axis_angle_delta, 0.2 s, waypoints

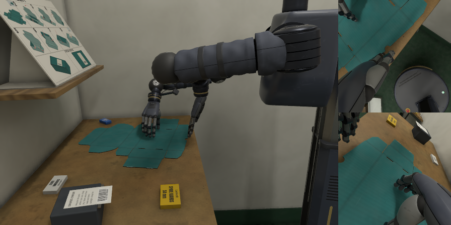R 582 -141 26, 0 2 -100, -7 100 2, 88, tips 15 -5 125, 21 98 125, 4 99 125, -12 100 122, -28 98 106. L 314 -104 90, -64 -2 -77, -77 -2 64, 30, tips 55 -104 74, 27 -144 97, 5 -154 102, -18 -145 97, -40 -121 87. Base. Camera 174 928 487, 29 -91 -31, -96 -29 -4

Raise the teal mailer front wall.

right position: 0.0 0.0 -2.2; rotation: -0.74 -0.17 -0.65 0.3; gripper: 8.9; thumb: 0.0 0.1 -0.1; index: 0.0 0.0 0.0; middle: 0.0 0.0 0.0; ring: 0.0 0.0 0.0; little: 0.0 0.2 -0.1
left position: 0.0 0.0 -1.6; rotation: -0.26 -0.80 -0.55 0.3; thumb: 0.0 0.0 0.0; index: 0.0 0.0 0.0; middle: 0.0 0.1 0.1; ring: 0.0 0.1 0.0; little: 0.0 -0.2 -0.3
base: 0.0 0.0 0.0
